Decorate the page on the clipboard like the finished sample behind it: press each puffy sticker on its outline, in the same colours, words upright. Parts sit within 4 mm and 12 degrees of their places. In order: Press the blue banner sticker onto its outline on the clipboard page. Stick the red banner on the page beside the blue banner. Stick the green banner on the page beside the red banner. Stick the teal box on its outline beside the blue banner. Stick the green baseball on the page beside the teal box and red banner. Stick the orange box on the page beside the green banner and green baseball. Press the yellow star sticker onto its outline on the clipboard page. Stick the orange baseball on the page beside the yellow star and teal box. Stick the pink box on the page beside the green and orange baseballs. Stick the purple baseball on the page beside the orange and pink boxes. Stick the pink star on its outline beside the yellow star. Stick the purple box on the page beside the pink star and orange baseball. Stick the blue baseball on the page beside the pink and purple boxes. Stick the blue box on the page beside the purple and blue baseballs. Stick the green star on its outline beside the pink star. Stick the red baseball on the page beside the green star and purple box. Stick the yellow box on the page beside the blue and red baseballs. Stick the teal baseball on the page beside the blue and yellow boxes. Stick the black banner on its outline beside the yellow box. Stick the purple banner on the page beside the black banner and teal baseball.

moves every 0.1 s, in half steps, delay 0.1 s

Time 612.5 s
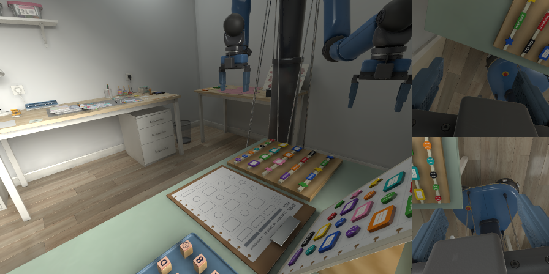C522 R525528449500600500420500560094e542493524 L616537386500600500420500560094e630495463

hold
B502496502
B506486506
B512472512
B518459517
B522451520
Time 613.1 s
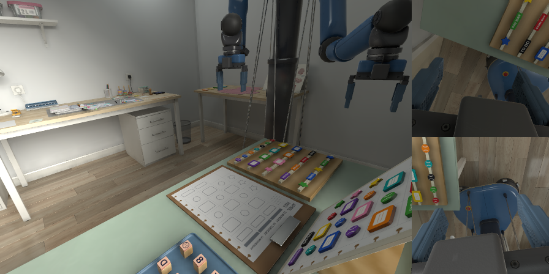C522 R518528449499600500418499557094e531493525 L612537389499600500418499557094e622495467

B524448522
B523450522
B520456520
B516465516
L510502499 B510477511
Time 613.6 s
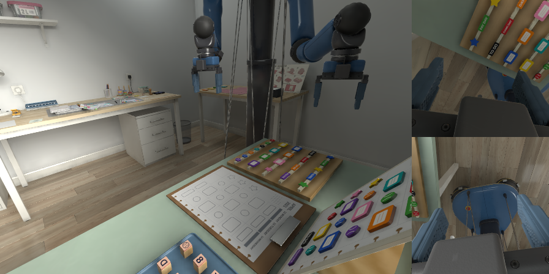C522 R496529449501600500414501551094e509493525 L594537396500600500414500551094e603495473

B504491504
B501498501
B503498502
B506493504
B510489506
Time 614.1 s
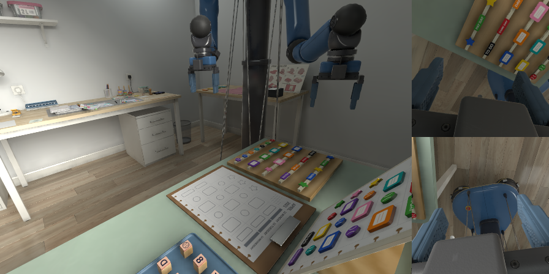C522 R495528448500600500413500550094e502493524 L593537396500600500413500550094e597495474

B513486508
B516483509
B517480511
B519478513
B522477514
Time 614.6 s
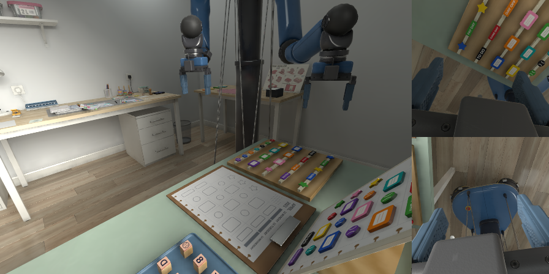C522 R485528442500600500411500546094e489493518 L585537395500600500411500546094e587495473

B524475515
B526472517
B528470519
B531468519
B532466520
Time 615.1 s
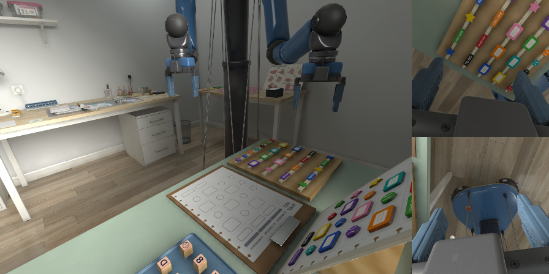C522 R473528433500600500409500541094e475493511 L576537391500600500409500541094e575495470

B533464521
B534464522
B535463523
B536462523
B537461524
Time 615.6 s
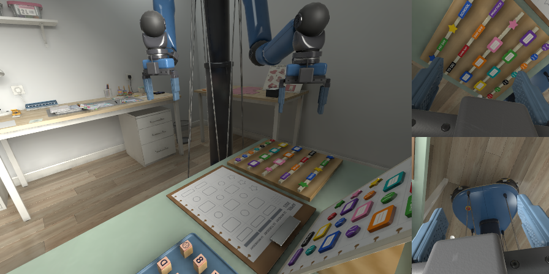C522 R455528417500600500405500532094e448493493 L561537386500600500405500532094e551495463

B537461524
B537461524
B537461523
B536462523
B536462523
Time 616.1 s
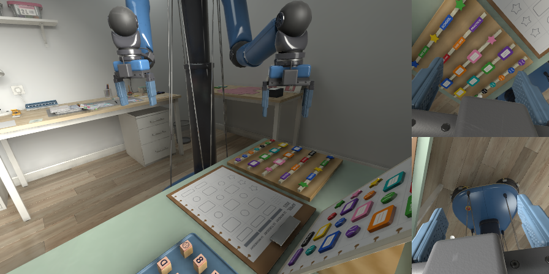C522 R439528400500600500403500523094e425493475 L548537378500600500403500523094e530495455

B535463523
B534464522
B533465521
B532466520
B530468520
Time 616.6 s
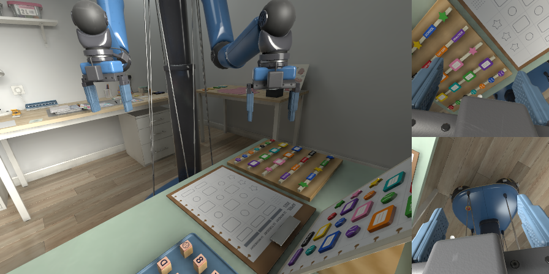C522 R427528385500600500401500516094e409493461 L537537372500600500401500516094e515495447

B529469519
B527471517
B525474516
B522477514
B520479513
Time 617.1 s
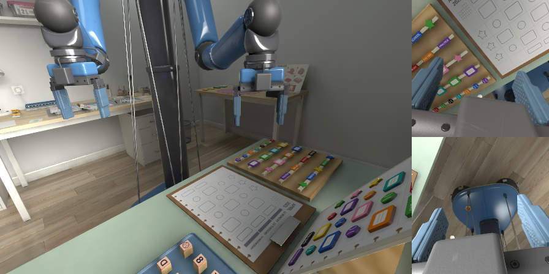C522 R417528370500600500400500509094e393493444 L528537365500600500400500509094e501495439

B517481511
B515483510
B512486508
B510489507
B507493504
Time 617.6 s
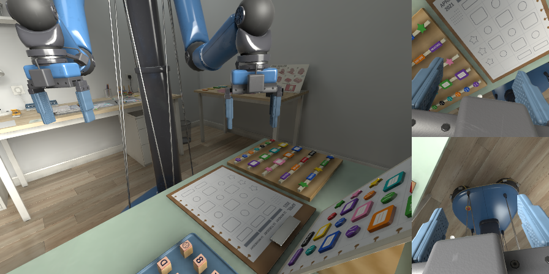C522 R411528362500600500400500505094e384493433 L523537361500600500400500505094e491495432

B504496502
hold
hold
hold
hold
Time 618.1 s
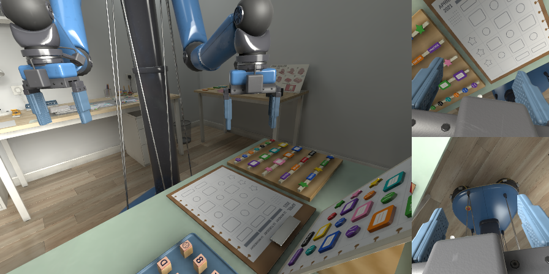C522 R411528361500600500400500505094e383493432 L523537360500600500400500505094e491495432

hold
L502500500500502500460
L519500506500508500460
L539498511500516500460
L556498514500524500500
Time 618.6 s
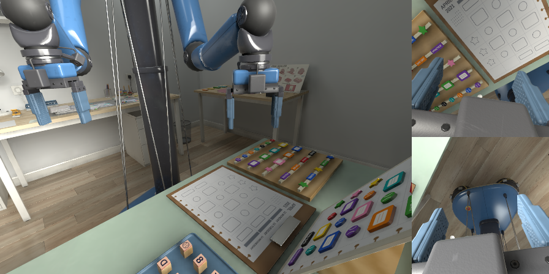C522 R411528361500600500400500505094e383493432 L526537361500600500401500511091e492494432

L570498519500530500460
L574498519500532500460
L574498517500532498461
L574498517500532498500
L572498519500532500500
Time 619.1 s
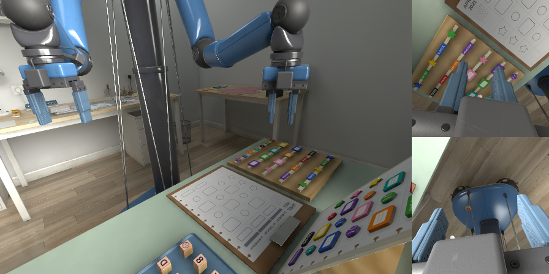C522 R411528361500600500400500505094e383493432 L544537366500600500407500537026e499492430

L574498519500534500500
L574498519500534498500
L574496519500532498500
L572496519500532500500
L562498515500528500500
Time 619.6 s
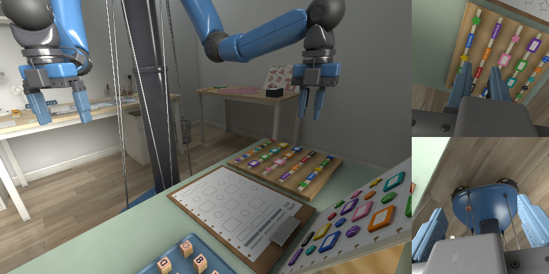C522 R411528361500600500400500505094e383493432 L567536371499600500425499567023e511487428

L548498513500522498500
L527498507
hold
L500498502500500500500
hold
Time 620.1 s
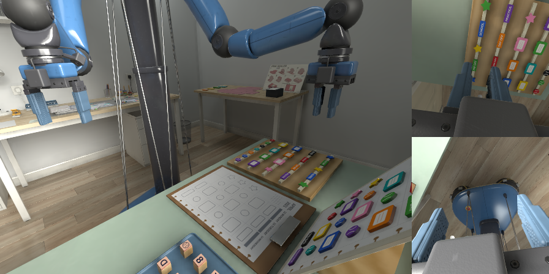C522 R411528361500600500400500505094e383493432 L574536373500600500432500574023e515485427

L500500500
R500506500e500508500 L500508500e498508502
R500520500e500520500 L500518500e498522502
R500532500e500534500 L498532500e498536502
R500542500e500542500 L498542500e498542502
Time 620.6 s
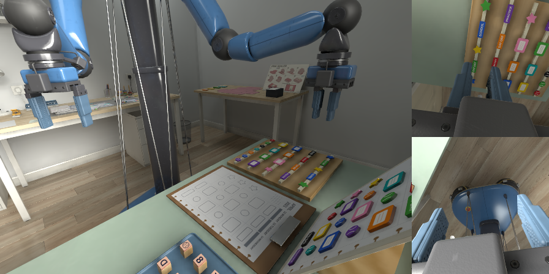C522 R411532361500600500400500505094e383495432 L574539373500600500432500574023e515487427

R500552500e500544502 L500552500e500544502
R500552500e500544502 L500550500e500542502
R500542502e500542500 L500542500e500542502
R500540502e500542500 L500542500e500542502
R500540500e500542500 L500540500e500542502
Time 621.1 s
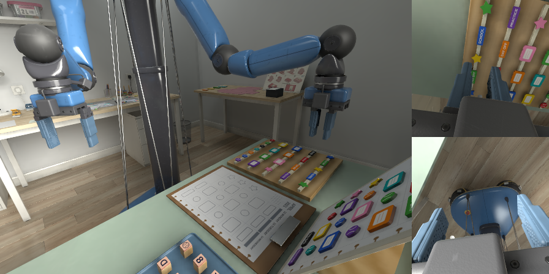C522 R411546361500600500400500505094e383509433 L573554373500600500432500574023e515501427

R500542500e500542500 L500540500e500542502
R500540500e500540500 L500540500e500542502
R500538500e500540500 L500540500e500542502
R500538500e500540500 L500540500e500542502
R500538500e500540500 L500536500e500542500
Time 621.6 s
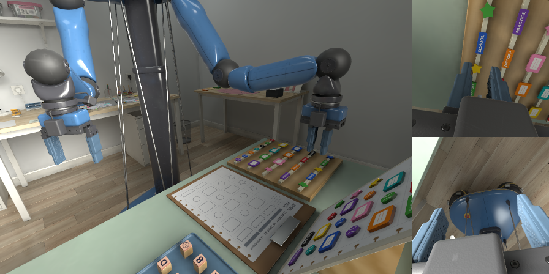C522 R411556361500600500400500505094e383518432 L573564373500600500432500574023e515510427

R500528500e500540498 L500528500e500542500
R500514500e500526498 L500514500e500528500
hold
hold
L500502502
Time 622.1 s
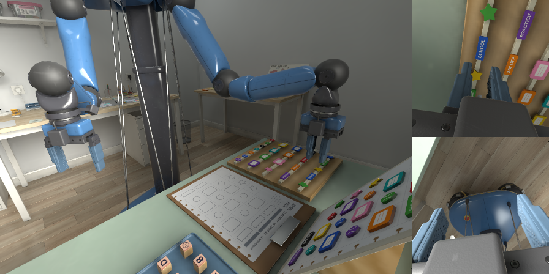C522 R411561361500600500400500505094e383526432 L574569373500600500432500574023e515518427

hold
hold
L490534490
L481564480498500500500
L486556487
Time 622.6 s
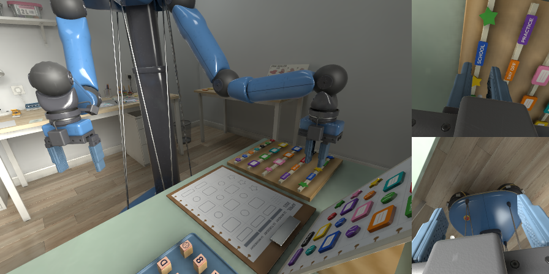C522 R411561361500600500400500505094e383526432 L572574372500600500432500574023e515518427

L495534495
L500524500
R500500502 L500520502
L500512502
L500504500
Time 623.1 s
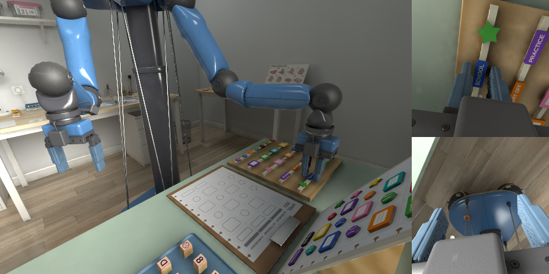C522 R411561361500600500400500505094e383526432 L571583371500600500432500574023e514518427

hold
L500498500500500500476
hold
hold
L500500500
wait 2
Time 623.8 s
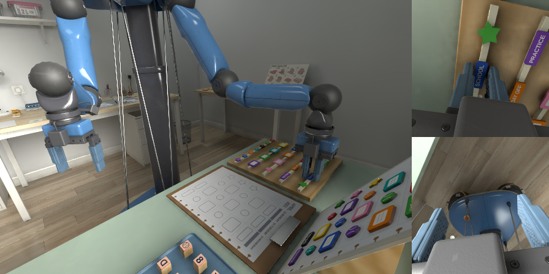C522 R411561361500600500400500505094e383526432 L571583370500600500432500574013e514518426

L500498500
L500488500
L496476499
L480472488
L460472473
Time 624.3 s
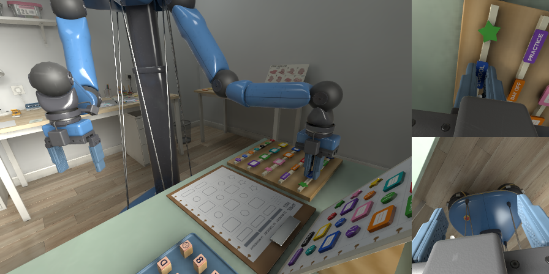C522 R411561361500600500400500505094e383526432 L570580370500600500432500574013e513519426

L439480456
L422492445
L417498442
L415500442
L415504442
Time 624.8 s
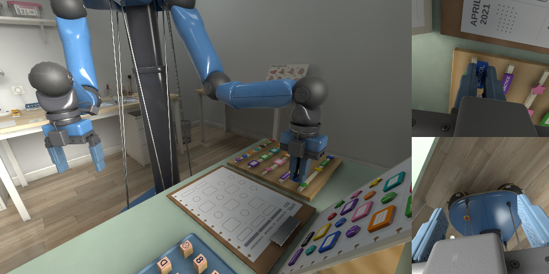C522 R411561361500600500400500505094e383526432 L554577358500600500432500574013e506520423

L419508445500502500500
L432514451
L446518462
L469512478
hold
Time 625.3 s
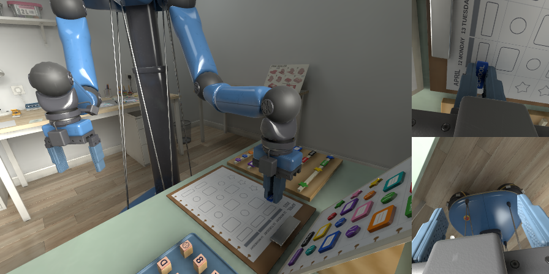C522 R411561361500600500400500505094e383526432 L533580344501600500433500574013e499519416

hold
hold
hold
hold
L500520500
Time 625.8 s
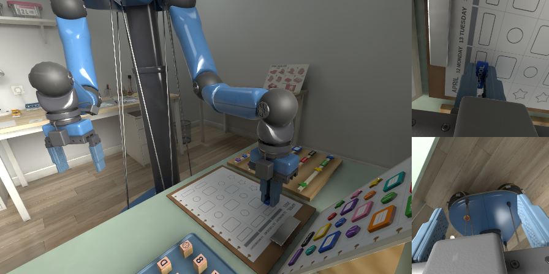C522 R411561361500600500400500505094e383526432 L532580343500600500433500574013e499518416

L502538500
L502530500
L500514500498498500510
L500504500500498500508
L500500500500500500500
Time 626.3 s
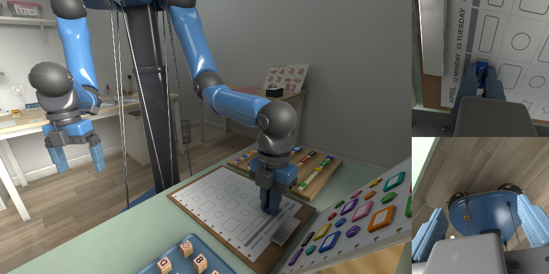C522 R411561361500600500400500505094e383526432 L532586343500600500432500574013e499518415

hold
hold
L500500502
hold
L500494500
L500490500
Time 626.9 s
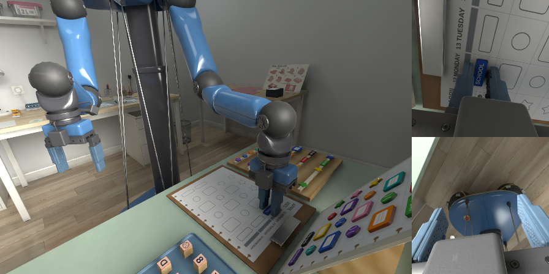C522 R411561361500600500400500505094e383526432 L532586344500600500433500574021e499518416

L498492500
L498496500
hold
L500498500500500500486
hold
hold
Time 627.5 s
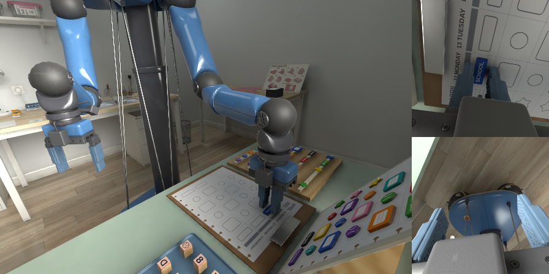C522 R411561361500600500400500505094e383526432 L532585343500600500433500574021e499518416

hold
hold
hold
L500500500
L500502500
L500504500
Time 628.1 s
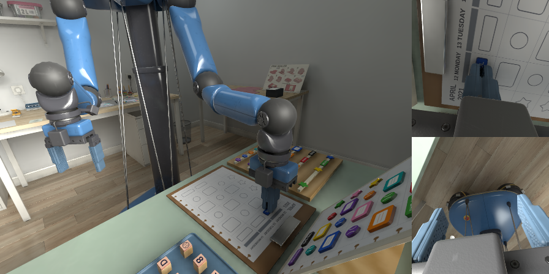C522 R411561361500600500400500505094e383526432 L532585343500600500433500574003e499518416

L500504500
L500502500
L500502500
hold
L500504500
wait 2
L500506500
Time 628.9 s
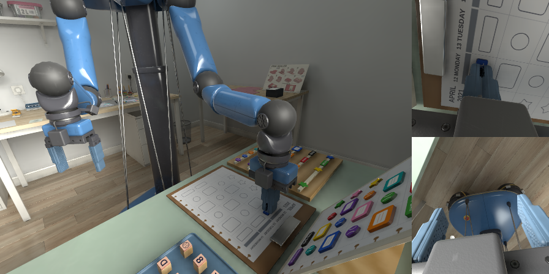C522 R411561361500600500400500505094e383526432 L532586343500600500433500574004e499518415

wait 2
L500470500
L503438505500500500520
L517448519
L533478541
L550494560
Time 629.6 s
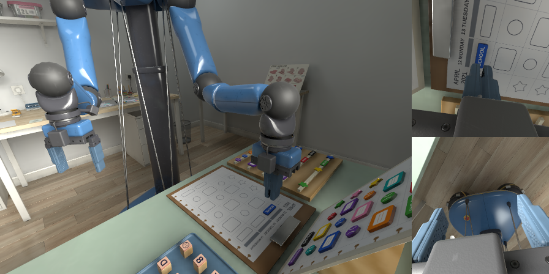C522 R411562361500600500400500505094e383526432 L536576348500600499433501574009e499520419

L560500572
L566500575
L566500575
L565500577
L566500575
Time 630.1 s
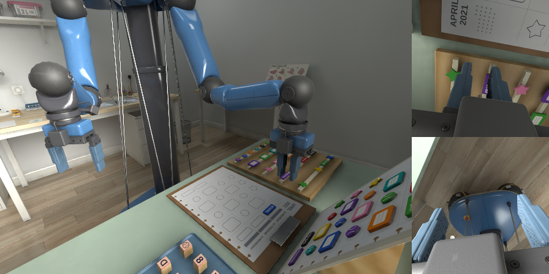C522 R411561361500600500400500505094e383526432 L552577366500600499433501574024e503524428

L565500577
L563500576
L564498575
L564498573
L555500565
